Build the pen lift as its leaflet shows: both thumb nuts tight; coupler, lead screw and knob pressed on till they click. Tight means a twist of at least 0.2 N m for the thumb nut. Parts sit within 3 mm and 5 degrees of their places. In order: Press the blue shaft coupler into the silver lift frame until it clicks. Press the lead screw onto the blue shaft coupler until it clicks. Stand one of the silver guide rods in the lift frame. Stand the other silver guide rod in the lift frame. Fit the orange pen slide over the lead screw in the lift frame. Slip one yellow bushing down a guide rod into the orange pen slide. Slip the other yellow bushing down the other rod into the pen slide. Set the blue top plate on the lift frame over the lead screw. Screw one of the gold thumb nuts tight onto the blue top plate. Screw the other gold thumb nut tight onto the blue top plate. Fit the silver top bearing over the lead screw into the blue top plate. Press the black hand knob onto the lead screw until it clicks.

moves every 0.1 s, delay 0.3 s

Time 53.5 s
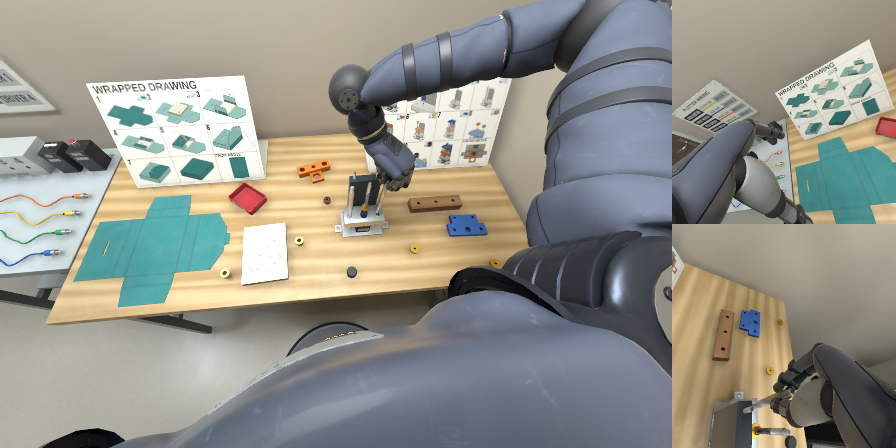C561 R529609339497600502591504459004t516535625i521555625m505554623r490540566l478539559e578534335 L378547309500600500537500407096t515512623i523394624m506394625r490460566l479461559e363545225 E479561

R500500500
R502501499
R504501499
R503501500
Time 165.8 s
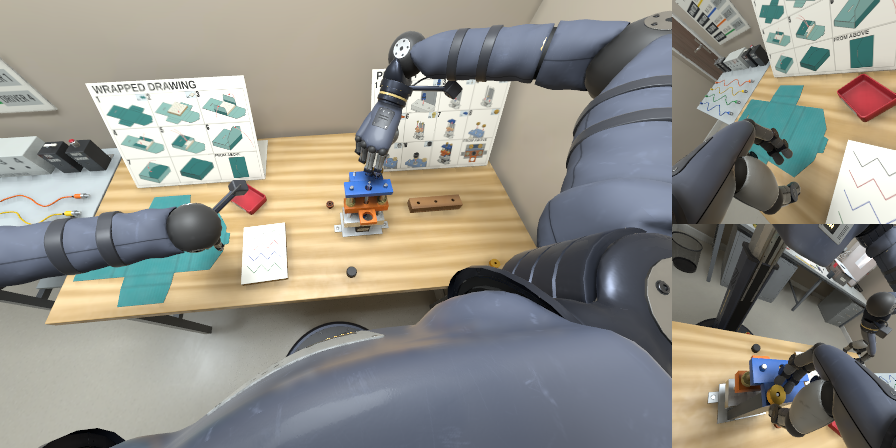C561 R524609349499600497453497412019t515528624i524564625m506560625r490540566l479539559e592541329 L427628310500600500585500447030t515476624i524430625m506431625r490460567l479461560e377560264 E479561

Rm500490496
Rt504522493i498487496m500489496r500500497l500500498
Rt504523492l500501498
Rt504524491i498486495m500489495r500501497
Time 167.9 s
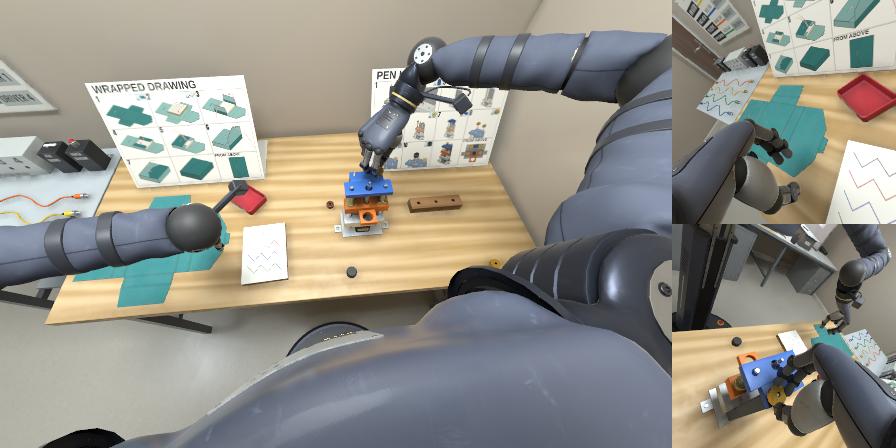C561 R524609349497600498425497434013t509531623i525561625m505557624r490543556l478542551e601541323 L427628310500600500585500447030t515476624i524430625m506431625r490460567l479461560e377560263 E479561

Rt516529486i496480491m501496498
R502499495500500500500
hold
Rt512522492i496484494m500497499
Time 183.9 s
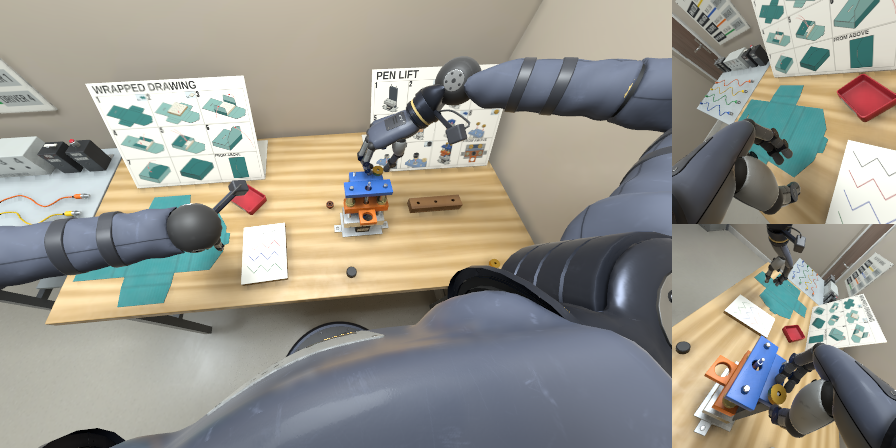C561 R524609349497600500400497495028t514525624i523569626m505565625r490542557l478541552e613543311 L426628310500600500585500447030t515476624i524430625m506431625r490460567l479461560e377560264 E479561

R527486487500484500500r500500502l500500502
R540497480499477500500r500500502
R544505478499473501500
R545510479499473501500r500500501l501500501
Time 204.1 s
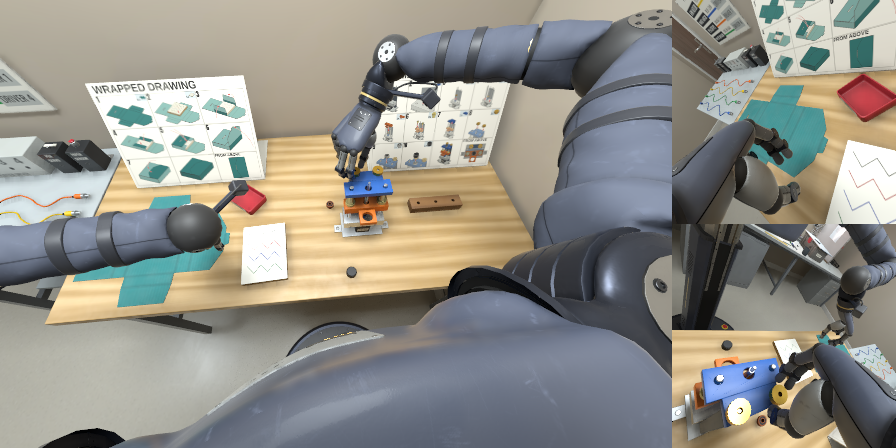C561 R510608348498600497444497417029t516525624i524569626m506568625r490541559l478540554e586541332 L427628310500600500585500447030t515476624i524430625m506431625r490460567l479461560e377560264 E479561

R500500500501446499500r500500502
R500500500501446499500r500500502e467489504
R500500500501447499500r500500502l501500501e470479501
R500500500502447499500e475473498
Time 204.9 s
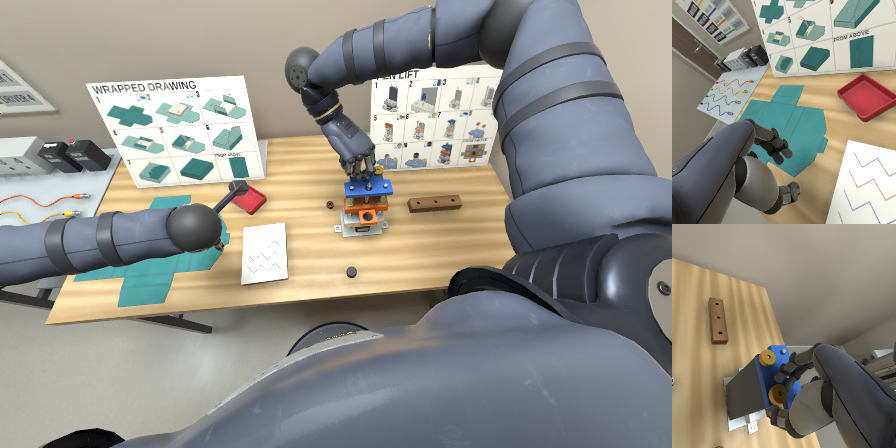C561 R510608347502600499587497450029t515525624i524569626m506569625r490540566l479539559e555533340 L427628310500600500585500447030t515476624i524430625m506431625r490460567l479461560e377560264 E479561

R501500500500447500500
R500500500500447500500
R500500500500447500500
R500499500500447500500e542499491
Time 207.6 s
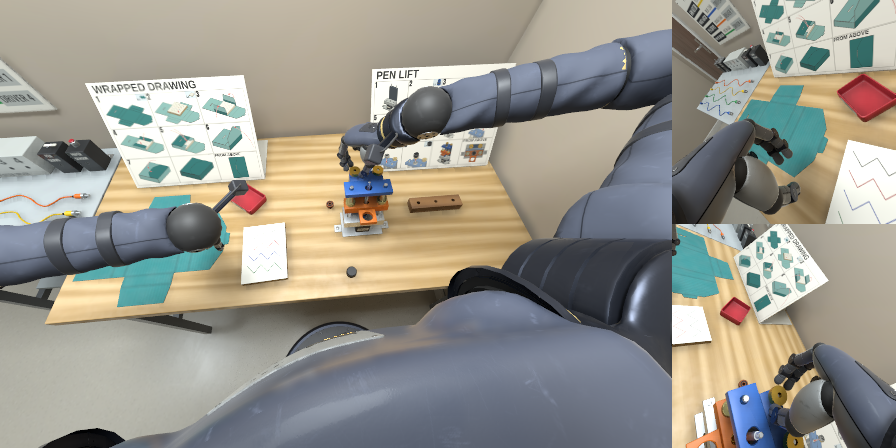C561 R510608348497600502425496566025t515526624i524566626m506566625r490540566l479540559e606534318 L427628310500600500585500447030t515476624i524430625m506431625r490460567l479461560e377560264 E479561

Rt501509498i499495498m500497498
Rt502517496i498491497m499494497r500500497l500500497
hold
Rr500500497
R500500500499507500500i499491497r500500497l500500498
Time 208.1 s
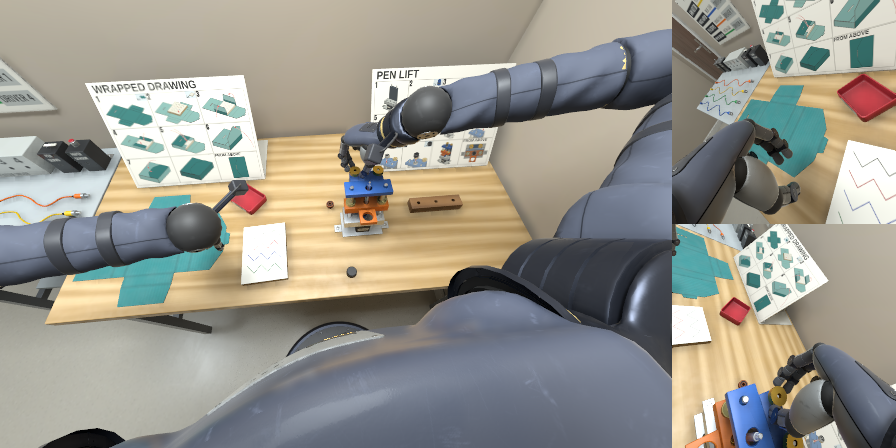C561 R510608348497600502425496566020t515526624i524562625m507561625r490540566l479540559e606534318 L427628310500600500585500447030t515476624i524430625m506431625r490460567l479461560e377560263 E479561

R500500500499521499500l501501498e495510508
R500500500500534499500r500500497l501501498e486519516
R500500499500545500500t502515496i498491497m500494497r500500497l500501498
R499500499500552500500t503517495i497489497m500493497l500500498
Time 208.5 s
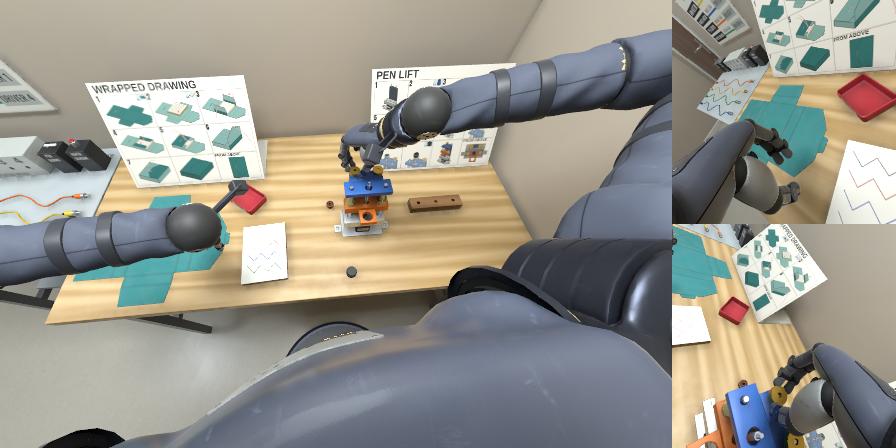C561 R510608348497600501428497569018t515528624i524561625m506561625r491540562l479540556e605534318 L427628310500600500585500447030t515476624i524430625m506431625r490460567l479461560e377560264 E479561

R498500500500553499500t503519494i497488496r499501498l500500498
R498500500500553499500t504520494m500492497r499501498l500501498e441496528
R499500499500554499500e442493522
R499500499499554499500t506520494r500501499e444483515
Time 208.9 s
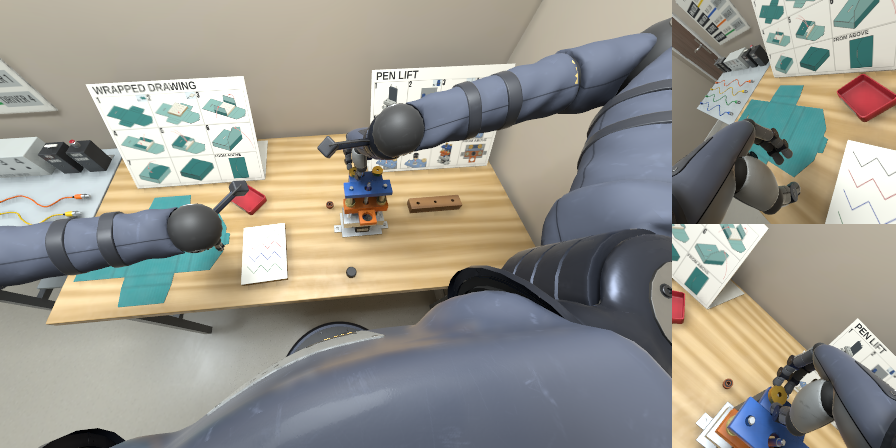C561 R510609348498600502485498599017t513529624i524561625m506560624r491540559l479541553e593540328 L426628310500600500585500447030t515476624i524430625m506431625r490460567l479461560e377560264 E479561

R498501500499553499500e447472508
R498500500500553499500e457482504
R499500500500554499500i498488496r500502499
R499501501499554500500
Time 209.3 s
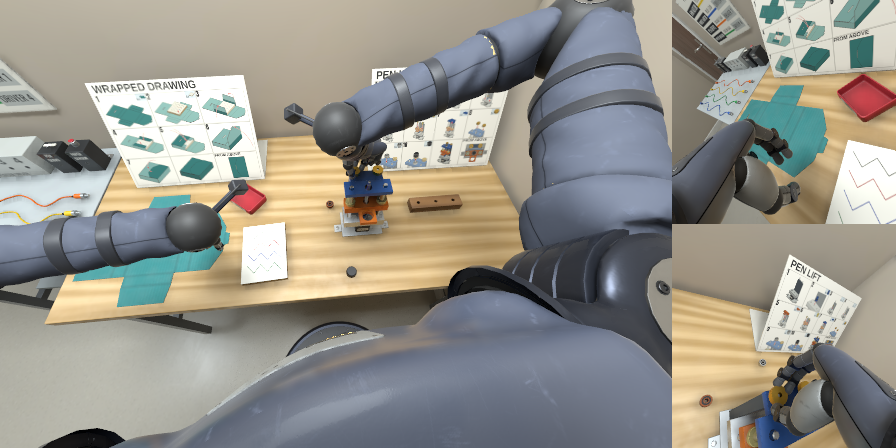C561 R510608348500600502562498579017t512529624i524561625m506560625r490541557l478542551e569536338 L426628310500600500585500447030t515476624i524430625m506431625r490460567l479461560e377560264 E479561

R499500501499554500500
R499500501499554500500
R500501501499554500500
R500500501500554501500
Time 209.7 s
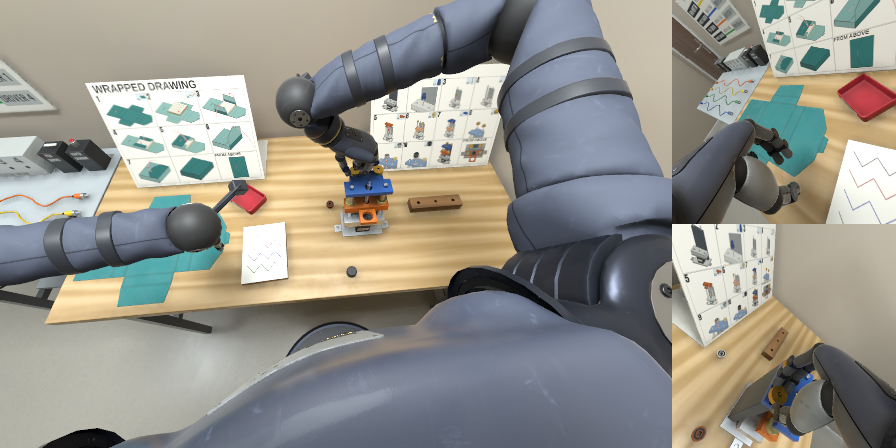C560 R511608347502600501600498509016t513529624i525561625m506560625r490543556l478542551e557534340 L427628310500600501585500447030t515476624i524430625m506431625r490460567l479461560e377560264 E479561

R500500501500554501500t507520493i497487495
R500500501500554501500e524503497
R501500501500554501500
R501500501500554501500
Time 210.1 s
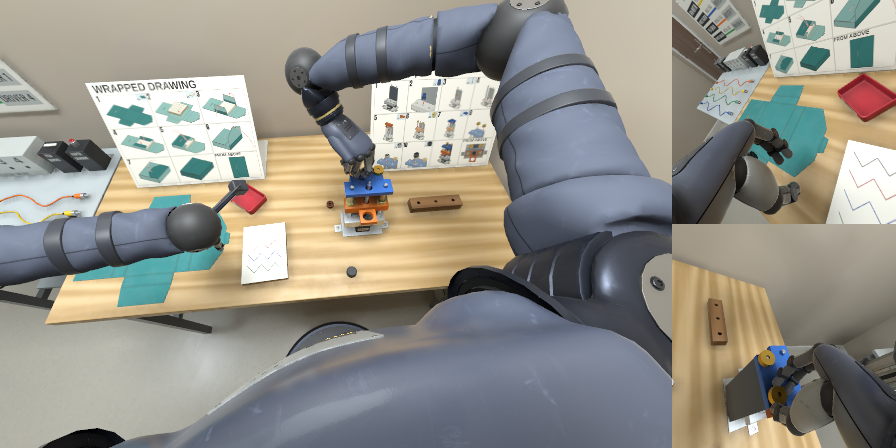C561 R510608347503600499581497441016t513529624i525561625m506560625r490543556l478542551e559539340 L427628310500600501585500447030t515476624i524430625m506431625r490460567l479461560e377560264 E479561

R501500501500554501500
R502500501500554501500
R502500501500554501500
R502500500501555501500e546496476
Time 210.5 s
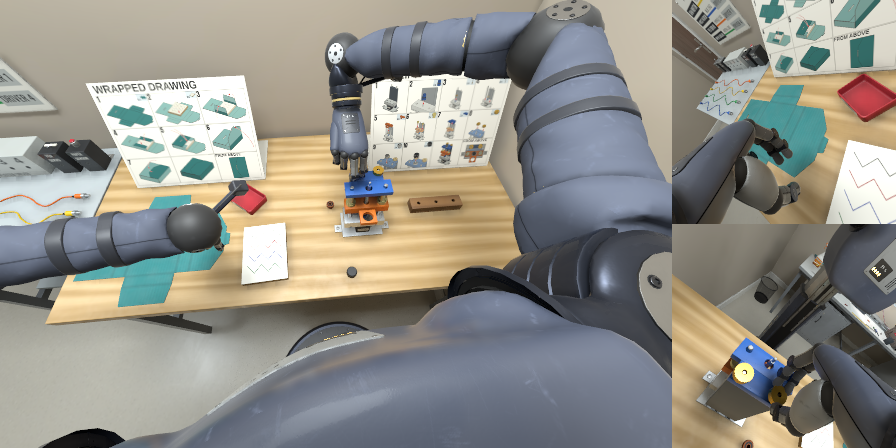C561 R510609347501600498502498400016t514529624i525561625m506559625r490543556l478542551e572542338 L427628310500600500585500447030t515476624i524430625m506431625r490460567l479461560e378560264 E479561

R502500500501555501500
R502500500500551501500
R502500499500545501500
R501500499501541501500
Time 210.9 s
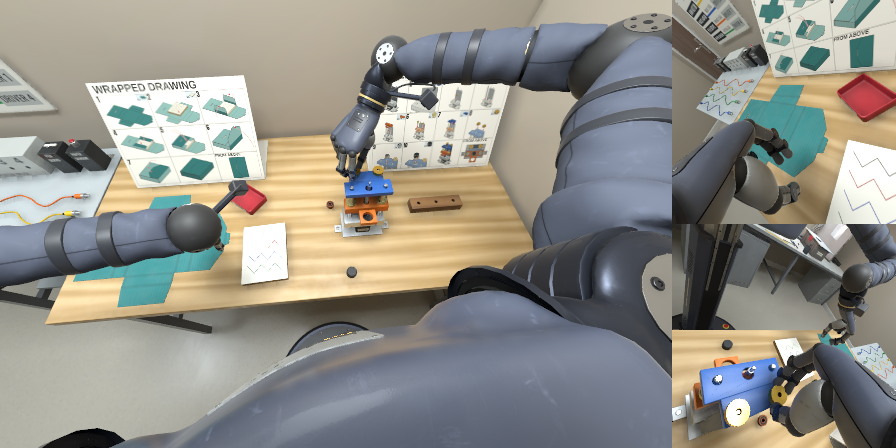C561 R510609347499600498428498431016t514529624i525561625m506559625r490543556l478542551e591541330 L427628310500600500585500447030t515476624i524430625m506431625r490460567l479461560e377560263 E479561

R501500499500529501500
R501499499500512501500
hold
R500500499
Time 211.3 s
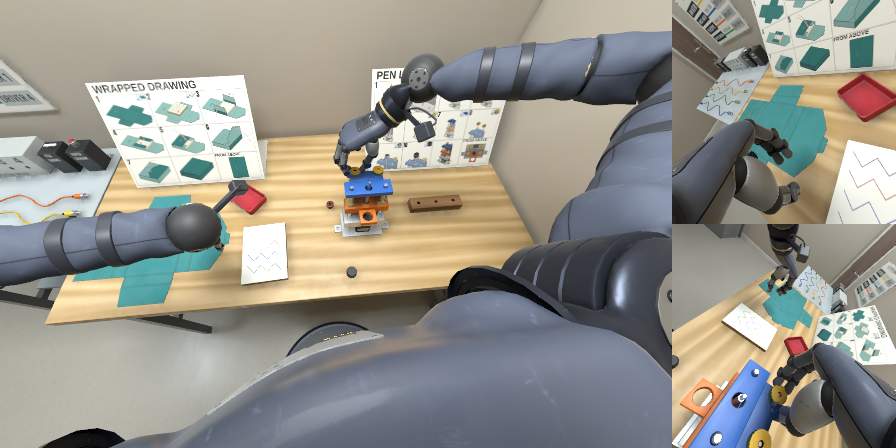C561 R510608348498600500400498495016t514529624i525561625m506560625r490543556l478542551e604539320 L427628310500600500585500447030t515476624i524430625m506431625r490460567l479461560e377560263 E479561

Rt505518494m500494497
Rt502509498i498493498m500497499
Rt500499500i500501500m500501500
R500500499500499500500t500499500i500502500m500501500
R501500499500498500500t500498500i500503500m500503500
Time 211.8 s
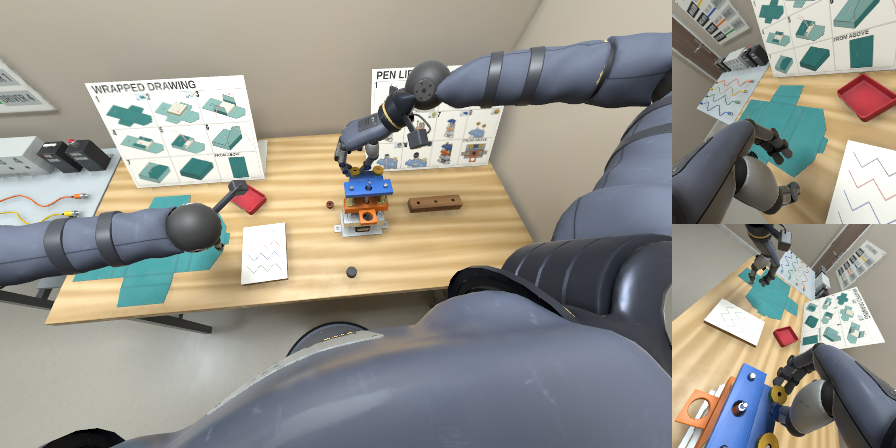C561 R510608348498600500400498505017t514529624i525561625m506560625r490543556l478542551e605538319 L426628310500600500585500447030t515476624i524430625m506431625r490460567l479461560e377560263 E479561

R501500499500490500500t501497500i500504500m500504500
R500500499500476500500t501496500i500505500m500507500r500498502l500499501
R500500500500463500500t501498500m500506500r500499504l501497503e482504516
R499500501500455500500i499502500r500497504l500498505
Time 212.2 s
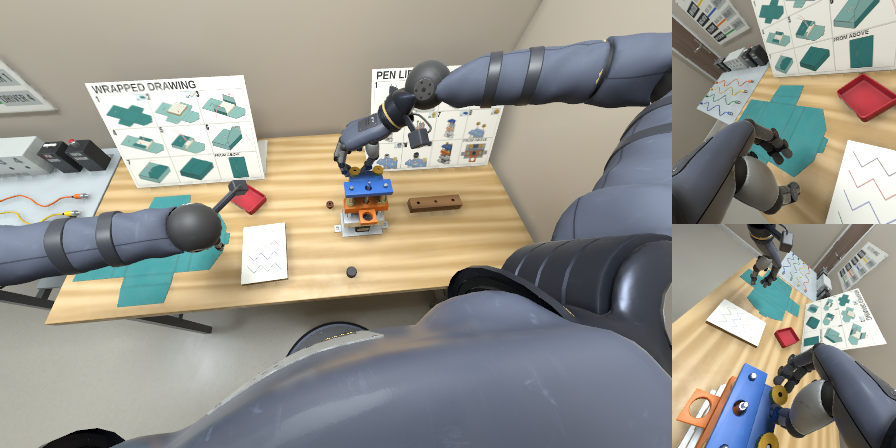C561 R510608348498600500400498502022t514527624i525564626m506563625r490543556l478542551e605538319 L427628310500600500585500447030t515476624i524430625m506431625r490460567l479461560e377560264 E479561

R499500501500450500500m501501500r500499506l500499503
R499500500500448500500l500500502
R499499500500447500500r500500504l501500502
R499500500500446500500e453500521
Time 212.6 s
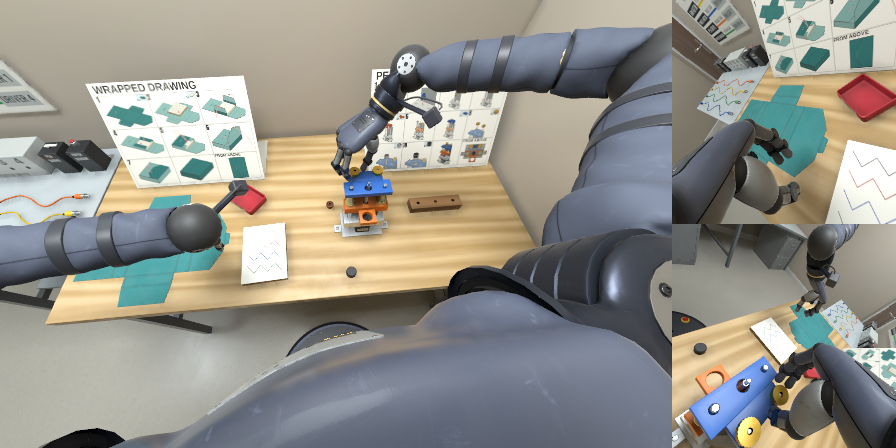C561 R510609347498600499416498446030t515524624i524569626m506570625r490541560l478539555e597540326 L426628310500600500585500447030t515476624i524430625m506431625r490460567l479461560e377560264 E479561

R500500500500446500500r500500502l500500502
R500500501501447499500l500500502
R500500501501447499500e461494509
R500500500501447499500
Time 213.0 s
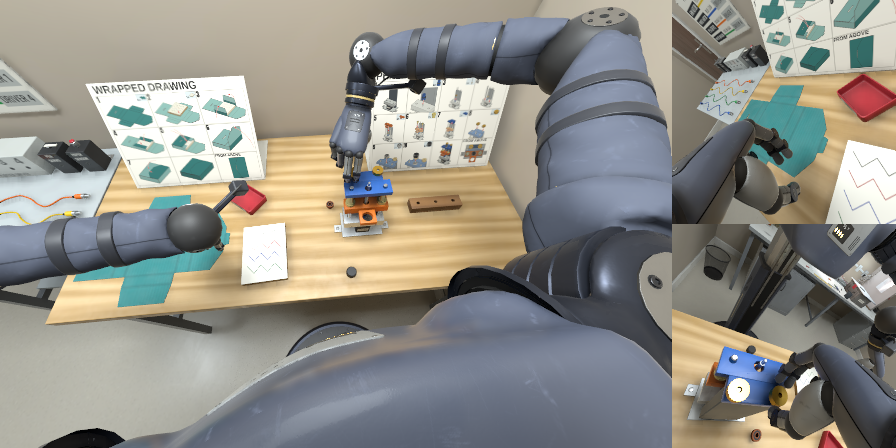C561 R510609347499600497483497402030t515524624i524569626m507569625r490540565l479539557e579542336 L427628310500600500585500447030t515476624i524430625m506431625r490460567l479461560e377560264 E479561

R500500500501447499500l500500501e468484503
R500500500501446499500e473474499
R500499501501446500500e479474497
R500499501501447500500
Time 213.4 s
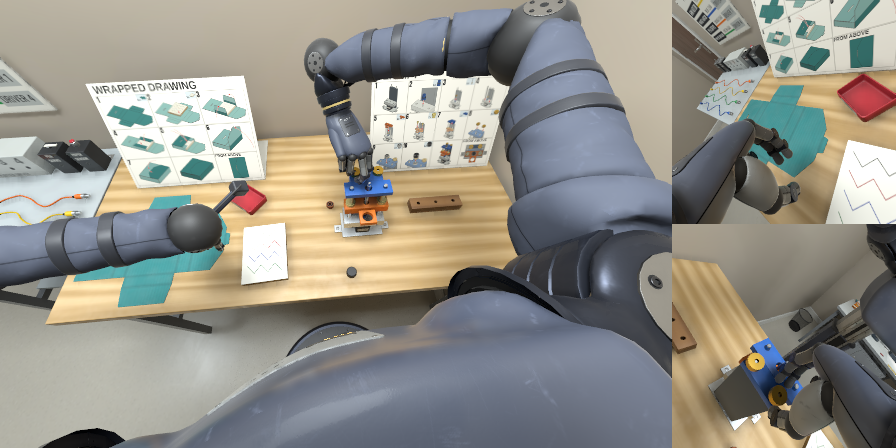C561 R510609347501600497560497420030t515524624i524569626m507569625r490540566l479539559e563541340 L427628310500600500585500447030t515476624i524430625m506431625r490460567l479461560e377560264 E479561

R501500500501447500500e497486497
R501500500501447500500
R500500500500447500500
R500500499500447499500
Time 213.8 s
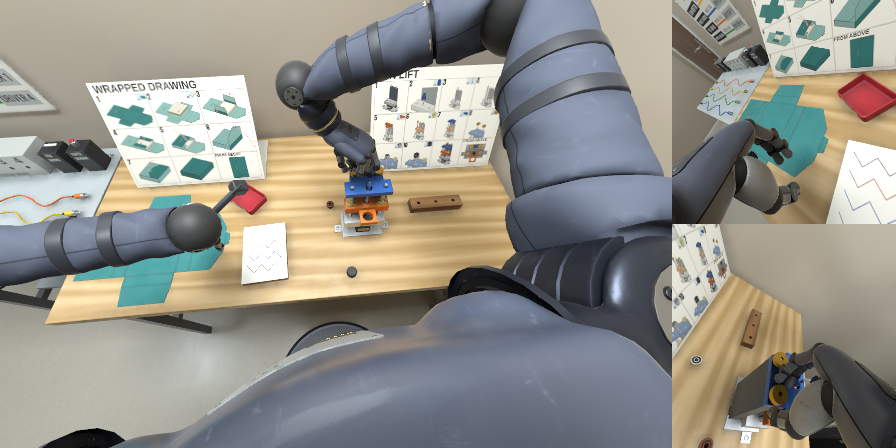C561 R510608348502600500599498490030t515524624i524569626m507569625r490540566l479539560e554531339 L427628310500600500585500447030t515476624i524430625m506431625r490460567l479461560e378560264 E479561

R500499500501448500500
R500500500500448500500
R500500499500447500500e547502490
R501500500500447501500e559514485
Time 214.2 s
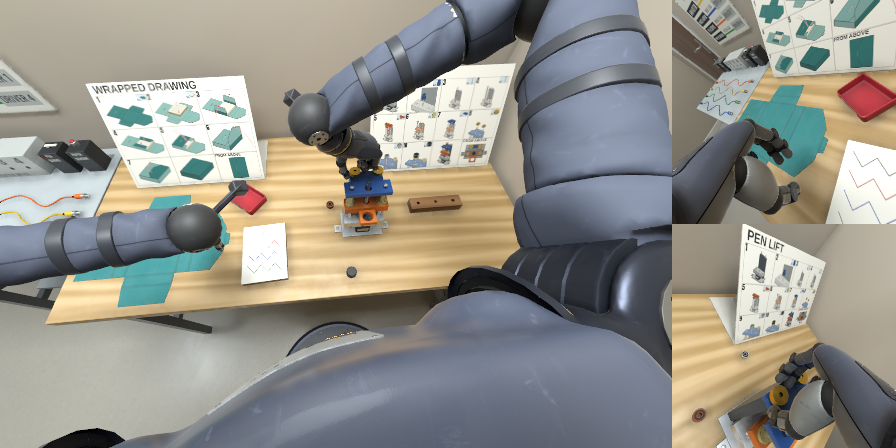C561 R510609348502600502575497566030t515524624i524569626m507569625r490540566l479539560e559526338 L427628310500600500585500447030t515476624i524430625m506431625r490460567l479461560e377560264 E479561

R501500500500448501500e565523479
R501500500500449500500e564526474
R501500501500451500500
R501500501500455501500
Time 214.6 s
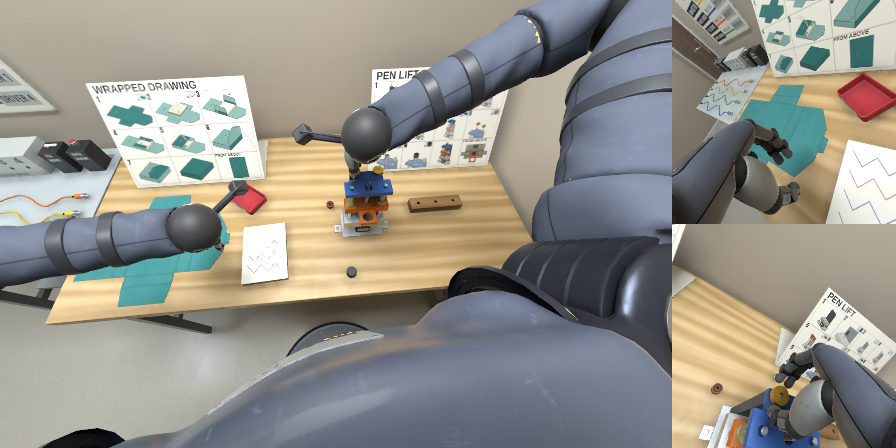C561 R510609347500600502503498600030t515524624i524569626m507569625r490540566l479539560e579527333 L427628310500600500585500447030t515476624i524430625m506431625r490460567l479461560e377560264 E479561

R501500501500460501500
R500499501500474501500e513498488
R500499502
R500500502499499501500
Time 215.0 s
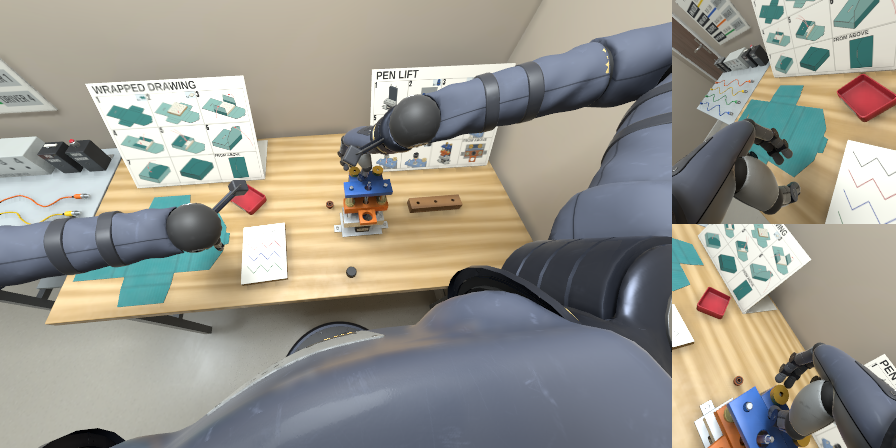C561 R510609347500600502442498581030t515524624i524569626m507569625r490540566l479539560e601534322 L426628310500600500585500447030t515476624i524430625m506431625r490460567l479461560e377560264 E479561

hold
hold
Rt500501501i500497500m500498500
Rt500504501i500495500m500495500
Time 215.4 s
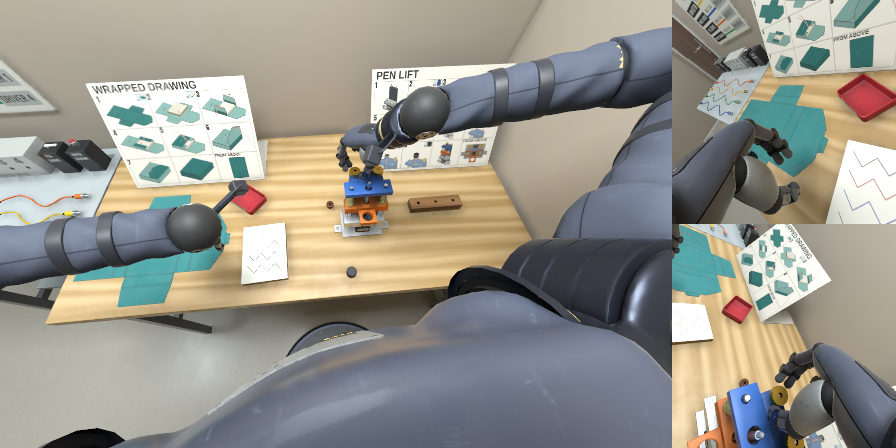C561 R510609348498600502425498566030t515524624i524569626m507569625r490540566l479539560e605534319 L427628310500600500585500447030t515476624i524430625m506431625r490460567l479461560e377560264 E479561

Ri500494500
Rt500506500i500494500m500495500
Rt500503500i500494500m500495500
Rt500501499i500499499m500495500
Rt500505499i500497499m500499500
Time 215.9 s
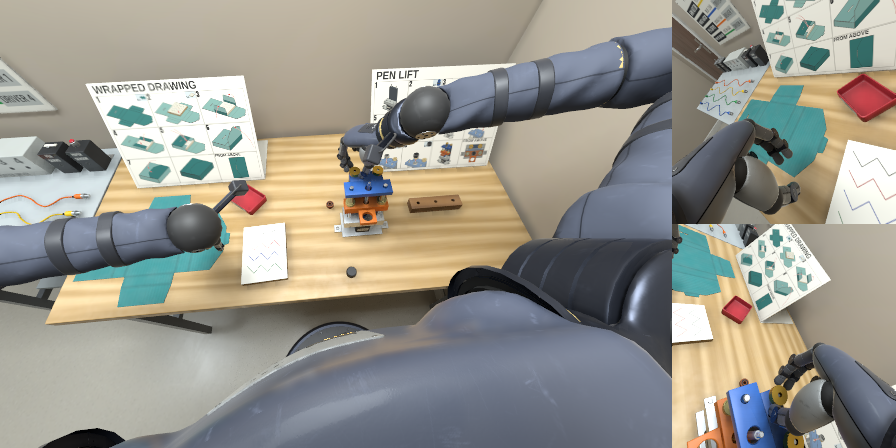C561 R510609348498600501425498566023t515527625i524564626m507565625r490540566l479539560e605534319 L427628310500600500585500447030t515476624i524430625m506431625r490460567l479461560e377560264 E479561

Rt501514497i499493498m499496498r500500499l500500498
Rt502519495i498491498m499494497r500500497l501500497
Ri498491497
R500500500500501500500t501518495i498490497m500493497r500500497l501501497
R500500500500512500500r500500497e499508503
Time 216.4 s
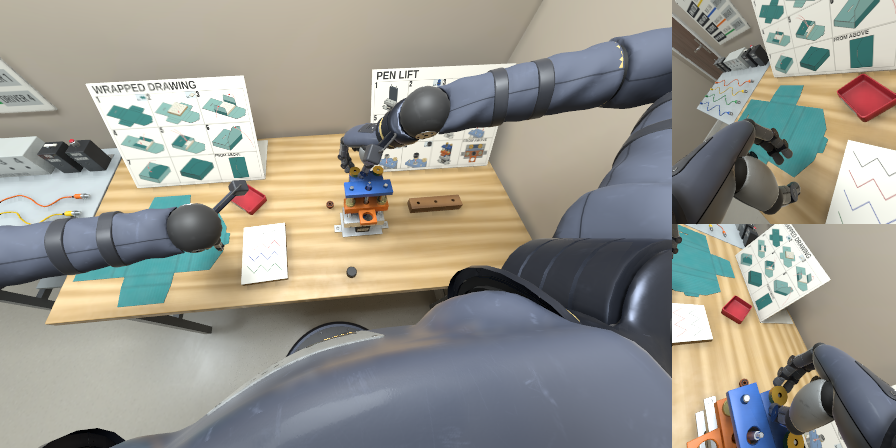C561 R510609348498600501425498566020t515527625i524562626m507562626r490540566l479539560e605534318 L427628310500600500585500447030t515476624i524430625m506431625r490460567l479461560e377560264 E479561

R500500500500526500500i499489497l500500498
R500500500501539500500t503518495m500492497r500500497l500500498e480511519
R500500500501549499500t503519494i498489496m500491496l500500498
R499500500500553500500t504522493i497488496m499490496r500501497l500501498
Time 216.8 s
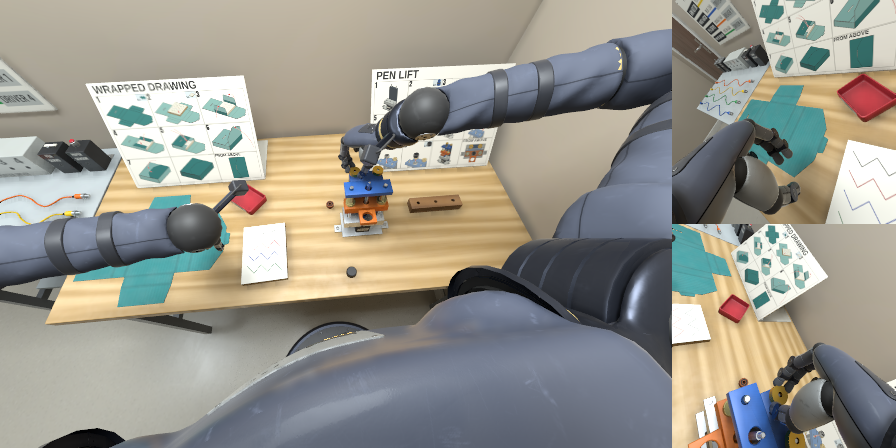C561 R510608348498600501430498571017t514529625i524561626m506562625r490540562l479540555e605535319 L427628310500600500585500447030t515476624i524430625m506431625r490460567l479461560e377560264 E479561

R499500500500554500500t504523492i497487495l500501498e443495531
R500500501500554499500e440495525
R500501500500554499500t505523492r499501499l500501499e445496519
R500500500500554499500r499501499l500501499e449487512
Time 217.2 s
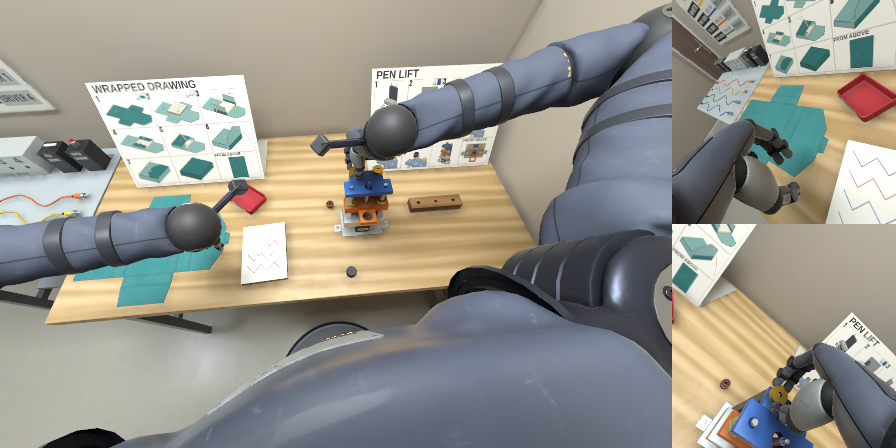C561 R510608347499600503492497600017t513530625i525561626m507562625r491541559l479540553e590538330 L426628310500600500585500447030t515476624i524430625m506431625r490460567l479461560e377560264 E479561

R500500501500554499500e455486507
R500500501500554499500
R501500500499554500500t506523492r500501499
R501500501499554500500
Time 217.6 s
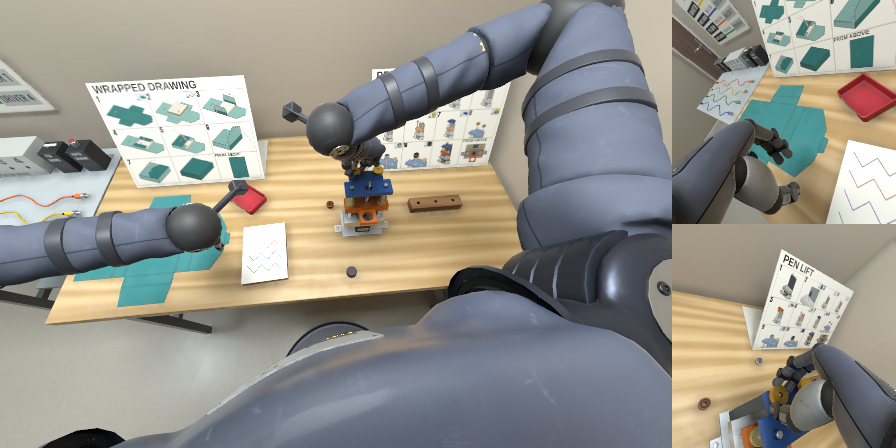C561 R510609348501600502568497574016t513530625i525560626m506561625r490542557l478542551e567535338 L427628310500600500585500447030t515476624i524430625m506431625r490460567l479461560e377560264 E479561

R501500501499554500500e494509502
R501500500500554500500
R501500500500553500500
R501500500500553501500
